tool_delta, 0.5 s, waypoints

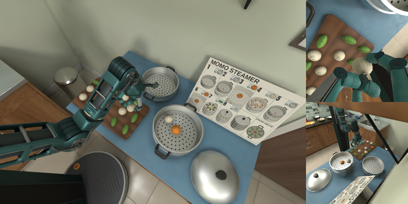R -87 566 305, -11 97 -22, -41 -24 -88, 41, tips 0 29 106, 25 14 152, -25 15 152. Base. Camera 739, 1 87 49, 100 -1 0

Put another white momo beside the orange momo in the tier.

R704543521500489545485t500500500i493496497m508496497 B500500500
